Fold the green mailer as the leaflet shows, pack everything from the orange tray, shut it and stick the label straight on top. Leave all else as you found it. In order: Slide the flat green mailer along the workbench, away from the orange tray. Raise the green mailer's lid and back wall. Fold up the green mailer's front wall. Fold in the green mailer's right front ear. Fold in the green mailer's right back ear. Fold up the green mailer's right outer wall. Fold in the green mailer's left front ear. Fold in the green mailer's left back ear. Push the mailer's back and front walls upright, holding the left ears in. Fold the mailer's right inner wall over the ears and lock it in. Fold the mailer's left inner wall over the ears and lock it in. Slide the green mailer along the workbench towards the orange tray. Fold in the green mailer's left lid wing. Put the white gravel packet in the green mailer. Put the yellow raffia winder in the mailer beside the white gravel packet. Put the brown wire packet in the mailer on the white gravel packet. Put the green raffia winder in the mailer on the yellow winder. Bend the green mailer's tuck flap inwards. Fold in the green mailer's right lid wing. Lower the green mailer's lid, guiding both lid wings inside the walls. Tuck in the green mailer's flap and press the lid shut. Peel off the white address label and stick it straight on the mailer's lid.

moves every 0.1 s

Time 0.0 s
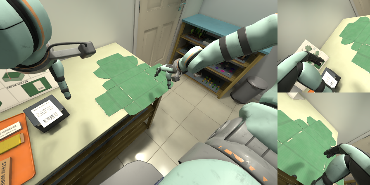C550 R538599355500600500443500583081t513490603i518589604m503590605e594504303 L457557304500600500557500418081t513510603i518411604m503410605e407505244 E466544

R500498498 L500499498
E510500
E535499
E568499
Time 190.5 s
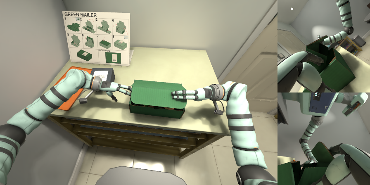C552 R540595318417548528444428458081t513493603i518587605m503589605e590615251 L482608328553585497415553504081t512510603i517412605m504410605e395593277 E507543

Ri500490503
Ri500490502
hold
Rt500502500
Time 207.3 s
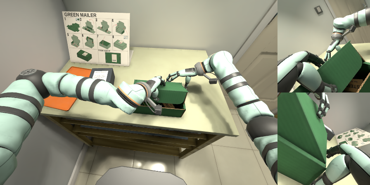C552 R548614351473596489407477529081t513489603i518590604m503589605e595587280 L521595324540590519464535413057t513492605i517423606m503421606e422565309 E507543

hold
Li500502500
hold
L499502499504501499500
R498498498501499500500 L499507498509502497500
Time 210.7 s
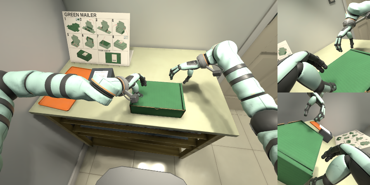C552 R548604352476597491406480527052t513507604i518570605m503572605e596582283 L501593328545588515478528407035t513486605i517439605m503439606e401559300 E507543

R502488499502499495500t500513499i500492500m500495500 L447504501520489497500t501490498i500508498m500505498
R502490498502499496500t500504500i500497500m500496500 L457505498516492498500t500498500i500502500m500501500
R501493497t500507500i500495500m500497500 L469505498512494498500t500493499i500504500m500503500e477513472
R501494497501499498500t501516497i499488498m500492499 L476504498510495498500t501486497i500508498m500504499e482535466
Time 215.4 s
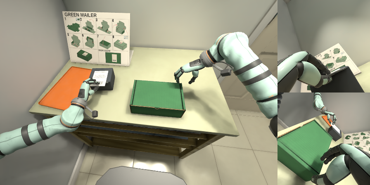C552 R551598343500600499402501520040t513513604i518565605m503565605e605578279 L447608347533550580513581443003t513469604i517456605m503451606e378585256 E507543

Lt501487496i500504497m500506498
Li500505497m500506497
Lt500491497m501507497
Li499506498
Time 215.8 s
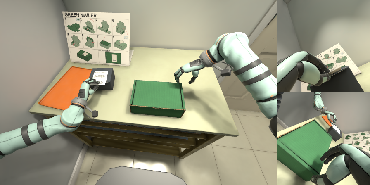C552 R551598343500600499402501520040t513513604i518565605m503565605e605578280 L447608347533550580513581443000t513465604i518456604m503451606e378585256 E507543

hold
Lt500493497m500507497
L500498500
L500490501e499494506
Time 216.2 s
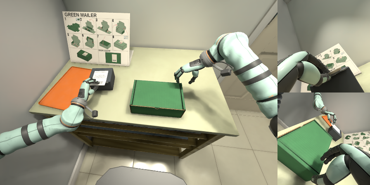C552 R551598343500600499402501520040t513513604i518565605m503565605e605578280 L447607348533550580513581443000t513465604i517456605m504452605e378585256 E507543

L500481503t501492497e497488508
L500476504e497487508
L500473505t500496499i500503498m500501499e498487508
L500474507e498488509
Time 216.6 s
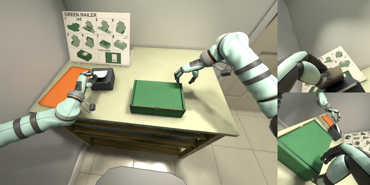C552 R551598342500600499402501520040t513513604i518565605m503565605e605578279 L447597350533551580513581443000t513465603i517456605m503454604e376579259 E507543

L501475508i500504498m500501500e499488510
L500478505
L500477500
L500475494
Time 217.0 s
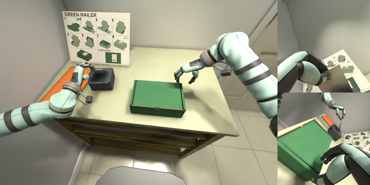C552 R551598342500600499402501520040t513513604i518565605m503565605e605578279 L447587352533551580513581443000t513465604i518456604m503454605e375574262 E507543

L504474490
L521483488e505502511
L538493487501501500500e516521520
L546498488500503500500e524532523
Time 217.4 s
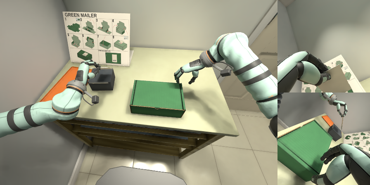C552 R551598343500600499402501520040t513513604i518565605m503565605e605578280 L458582347534550580512581443000t513465604i518456604m503454605e378575266 E507543

L547499488t501494498i500505498m500502498e528534524
L547499487500502500500t501493498i499506498e532532524
L547498487500503500500m500503499e536530523
L547498486500503500500e538528521
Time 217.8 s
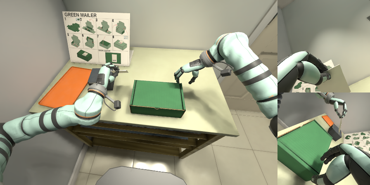C552 R551598343500600499402501520040t513513604i518565605m503565605e605578279 L477582343536551578511581443000t513464604i517455605m503454604e392590276 E507543

L546499487501503500500t501493497i500507497e541525520
L546499488500503500500t501492497e543522517
L546499487e545519515
R500498499 L546498487500502500500e545515513
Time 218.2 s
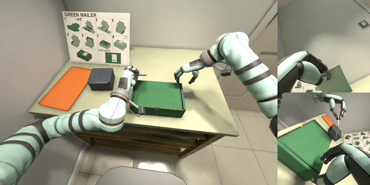C552 R551598342500600499402501520040t513513604i518565605m503565605e605578279 L500582337539551577509581442000t513464604i518456605m503454605e411600284 E507543

L546498487500503500500e545512510
L546499487500503500500e544510508
L544499488500503499500e542507506
L535499490e534504504
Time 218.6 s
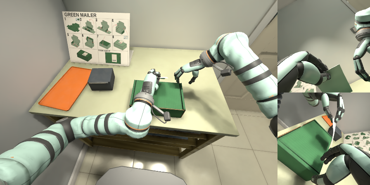C552 R551598342500600499402500520040t513513604i518565605m503565605e604578279 L520582332542551576507581442000t513464604i518456605m503454605e431605288 E507543

L524498492500502500500
L512498495t500494498i499506498
Lt500495498i499505498
hold
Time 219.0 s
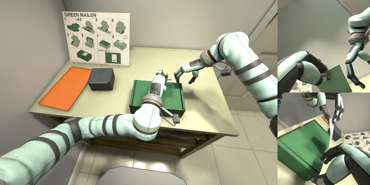C552 R551598342500600499402500520040t513513604i518565605m503565605e604578279 L525582330542551575506581442000t513465604i517456605m503454605e438606288 E507543

Lm500502499
hold
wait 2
L498499499
hold
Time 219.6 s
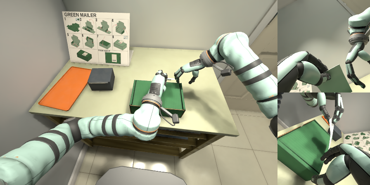C552 R551598342500600499402500520040t513513604i518565605m503565605e604578279 L525582330543551575506581442000t513465604i517456605m503455605e438606288 E507543

hold
hold
L499507497501502502500
R497498499 L498516494501503504500
R485499499 L498516493500502502500
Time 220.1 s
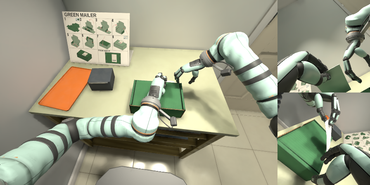C552 R551598342500600499402500520040t513513604i518565605m503565605e604578279 L525586329543551574502582443000t513465604i517456605m503455605e435606287 E507543

R472500499 L498513493e494502497
R467500499 L498513491
R467500499 L498514489
R467502499 L498515489
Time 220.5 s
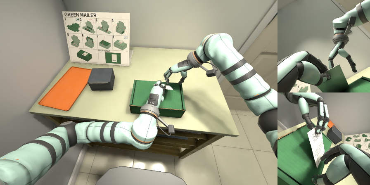C552 R538599342501600499402501519040t513513604i518565605m503565605e598579283 L524593326543552574501582442000t513465604i517456605m503455605e433608284 E507543

R469505498 L499516490
R476506497 L499514493
R484506497 L499510495
R492508496 L499505497e497498501
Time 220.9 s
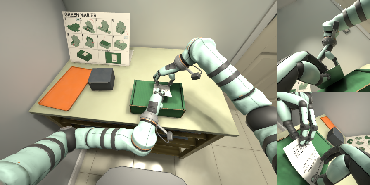C552 R527602342501600499402501520040t513513604i518565605m503565605e592581286 L524599323543551574501582442000t513465604i517456605m503455605e432611281 E507543

R497509496 L500501498e498497504
R500509497 Le500499502
R500507498
R500504499
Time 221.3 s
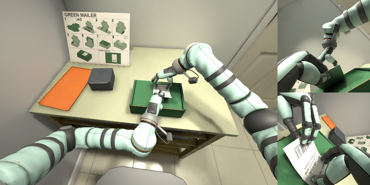C552 R526606341500600500402500520040t513513604i518565605m503565605e592583285 L524600323543552574501582442000t513465604i517456605m503454605e432610282 E507543

hold
Lt500494498i500504499
hold
Ri500501501 Lt500496499i500503499m500501500
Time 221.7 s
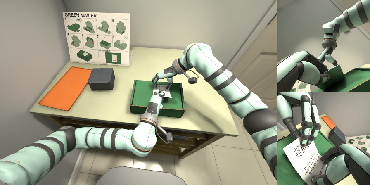C552 R526606341500600500402500520040t513513604i518565605m503565605e592583285 L524600323543552574501582442000t513465604i517456605m503454605e432610282 E507543

Rm501501501 Lt500499500i500501500
Rt500501500 Lt500501500i500500499m500499500
Ri500502500m501502501 Lt500501500i500499500
Lt500502500i500498500m500498500
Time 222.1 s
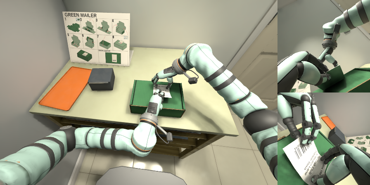C552 R526606341499600500402499520040t513513604i518565606m504565605e592583285 L524600323543552574501582442000t513466604i517455605m503454605e432610282 E507543

Rm500502501 Lt500503500i500497500m500497500
Ri500502500 Lt500505500i500496500m500496500
hold
Ri500503500 Lt501504500
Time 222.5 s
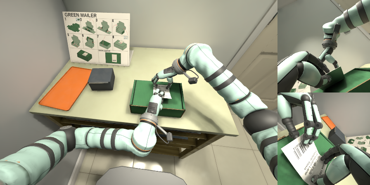C552 R526606341500600500402500520040t513513604i518565605m504565605e592583285 L524600323543552574501582442007t512470604i517452605m503450605e432610282 E507543

Lm500499500
Rm500502501
L499499498t501500499
Rt500501501 L499500496t501499499
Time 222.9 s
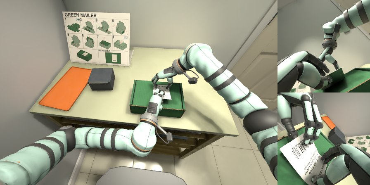C552 R526606341500600500402500520041t513513604i518567605m504565605e592583285 L524600323543552574501582442010t512473604i517451605m503449605e432610282 E507543

Ri500500501m500503502 L499501495
L499501495t501498500
Ri500498500 L499500495t502497500
L499500496
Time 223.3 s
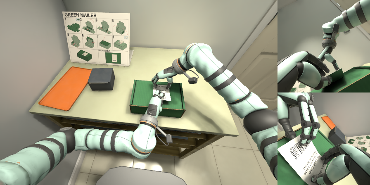C552 R526606341500600500402500520040t513513605i518567606m504565605e592583285 L524601321543552574501582442009t512472604i517451605m503449605e432611281 E507543

Rm499504501 Lt502497499
Rt500500499 L499499498t500499500i500499500
Lt499501500m500499500
Lt499503501i500498500
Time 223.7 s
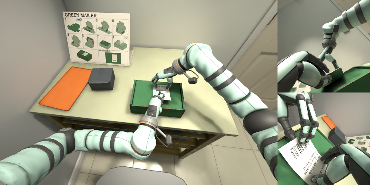C552 R526606341500600500402500520040t512513605i518565605m503565605e592583285 L524601321543552574501582442008t513470604i517450605m503449605e432611281 E507543

hold
hold
Rm500504502 L500499500
hold
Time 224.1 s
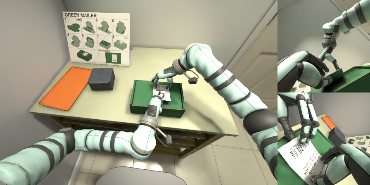C552 R526606341500600500402500519040t513513604i518565605m503565605e592584285 L524601321543552574501582442011t513472604i517449605m503448605e432611281 E507543

L500499500
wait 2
Rm500505502 L499499497
L499499493
L498498487
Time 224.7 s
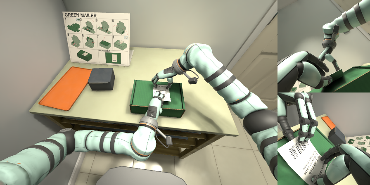C552 R526606341499600500402499520040t513513604i518565605m504565605e592584285 L524601320543552574501582442011t513472604i517449605m503448605e432612280 E507543

R500502499 L494496484t500504500i500497500m500497500
R500495497 L478489491t500509500i500491500m500492500e481498497
R499489494 L462481502t500514500i500486500m500487500e465490503
R497492487m500501500 L458480516500499499500t500517500i500483500m501486500e459482506
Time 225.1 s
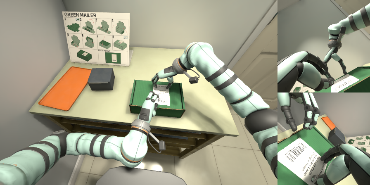C552 R526604340500600500402500520042t513513604i518565605m503570607e593582285 L514597316543552574501581442026t513480604i518441605m503441605e423611278 E507543

R497500481m500497499e505508492 L460483528t500519500i500482500m501484500e459476509
R498507486 L463485534500498499500t500517500i500483500m500483500e461472510
R500509494m500497499 L464486536t500512500i500489500m500487500e463470508
R500498496 L465486538501499499500e465467506
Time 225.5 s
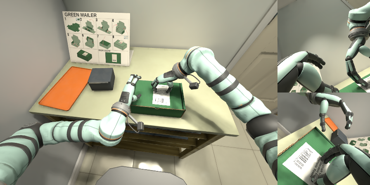C552 R526606335500600500402500520041t513513604i518565605m503567605e595586282 L498590331543552574503581442065t513500605i518421605m503422605e406599282 E507543

R500489494m500498500 L466487536501499499500e469468503
R499491486 L472489528500498499500e477474501
R498500480 L481491519
R499508485 L490495509
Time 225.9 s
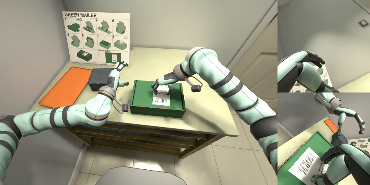C552 R526604331501600500402501520040t513513604i518565605m503566605e597585280 L486587343543551575505581442070t513502605i518420605m504420605e395587282 E507543

R500510494 L497498502
R500499497
R500488495
R499490487
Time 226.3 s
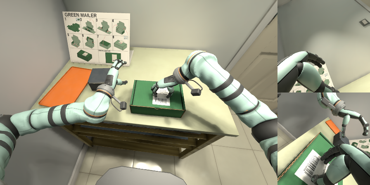C552 R525605328500600499402500520040t513513604i518565605m503565605e598586280 L484586345542551575506581442070t513502605i518420605m504419605e394587282 E507543

R498500480
R499509485
R500512494
R500508499
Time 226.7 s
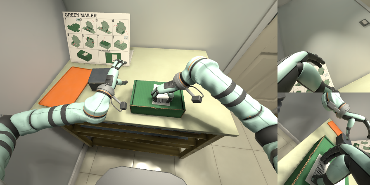C552 R524606322500600500402500520039t513513604i518565605m503565605e600588277 L484586345542551575506581442070t513502605i518420605m504419605e394587282 E507543

hold
Rm501501501
Ri500501500m501502501
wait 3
Ri500501500 L501499499
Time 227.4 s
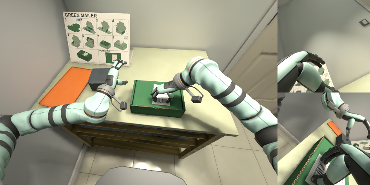C552 R524607322500600500402500520039t513513604i518565605m503565604e600588277 L484586345542551575506581442070t513502605i518420605m504419605e394587282 E507543

Rt499500501m501503502
L501499500
Ri499502501
Rt499499500i500501500
R501500499t499493500i500505500m500510502
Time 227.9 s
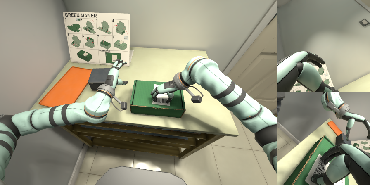C552 R525606323500600500402500520039t513514605i518566606m504565605e600588277 L485586345542551575506581442070t513502605i518420605m504419605e395587283 E507543

R501493499t499486500i500512500m500517501
R500487499t499484499i500514500m500521500e499495505
R500486499t500490500m500512499
R511487499501501501500i500504500m500503499
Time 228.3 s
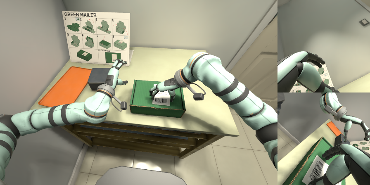C552 R525602322500600499402500520070t512499605i518580606m504584606e600586278 L485586344542551575506581442070t513502605i518420605m504419605e395587282 E507543

R532485500502504504500t501499500i500501500m500497500
R546484500502506506500m500497500 L501498498
R551484500502506506500e529497472
R550484500502506506500e525498472
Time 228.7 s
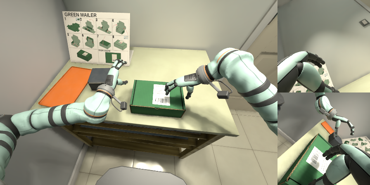C552 R542596323493600503404492527070t513498605i518581606m504581606e612584268 L485586344542551575505581442070t513502605i518420605m504419605e394587282 E507543

R549484501502506506500e523496473
R543485501501505505500e518495477
R533489500501504504500
R520493500501503502500
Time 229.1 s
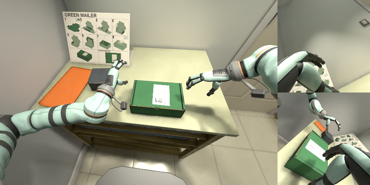C552 R561590324484599506408483534070t513498605i518581606m504581606e621582258 L485586345542551575505581442070t513502605i518420605m504419605e394587282 E507543

R508496500
hold
hold
hold
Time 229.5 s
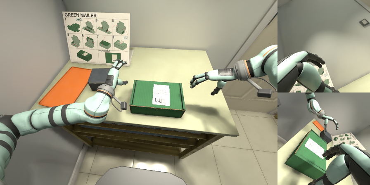C552 R563589324484598507408483535070t513498605i518581606m504581606e621582257 L485586345542551575506581442070t513502605i518420605m504419605e394587282 E507543

hold
hold
R499500498
hold
R499499499
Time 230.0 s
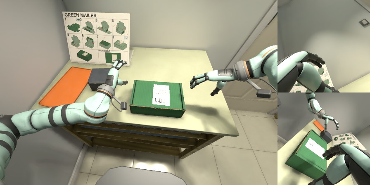C552 R563590324484599507408483535070t513498605i518581606m504581606e621582257 L485586345542551575506581442070t513502605i518420605m504419605e394587282 E507543

hold
hold
hold
hold
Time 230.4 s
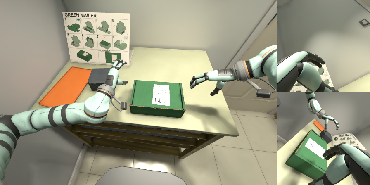C552 R563590324484599507408483535070t513498605i518581606m504581606e621582257 L485586345542551575506581442070t513502605i518420605m504419605e394587282 E507543

hold
hold
hold
hold
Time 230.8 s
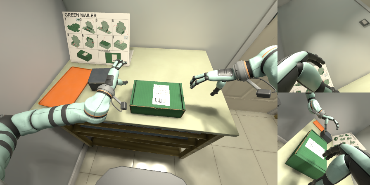C552 R563590324484599507408483535070t513498605i518581606m504581606e621582257 L485586345542551575506581442070t513502605i518420605m504419605e394587282 E507543

done
